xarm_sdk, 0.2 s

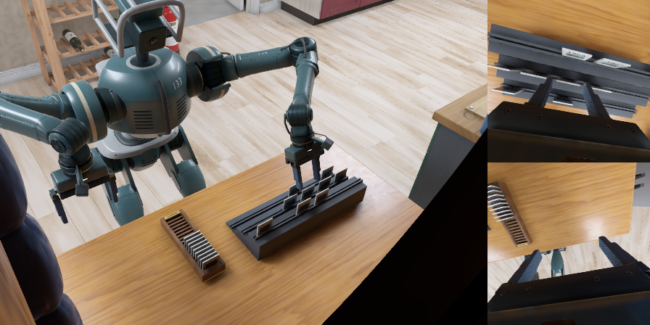R 394 -326 1005, 0 0 -100, 0 -100 0, 110. L 517 272 877, 35 1 -94, 1 -100 -1, 59. Base. Camera 1162 -457 1772, -60 45 -66, 58 82 3
right.set_servo_cartesian([393.9, -325.9, 1005.4, -180.0, 0.0, 0.0])
right.set_gripper_position(850)
left.set_servo_cartesian([517.1, 272.3, 876.9, -179.6, -20.5, 0.3])
left.set_gripper_position(456)
base.move(0.0, 0.0, 0.0)

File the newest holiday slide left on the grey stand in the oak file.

right.set_servo_cartesian([394.0, -325.6, 1005.4, -180.0, 0.0, 0.0])
left.set_servo_cartesian([517.2, 272.4, 858.0, -180.0, -19.9, 0.5])
base.move(-0.2, 0.2, 0.0)
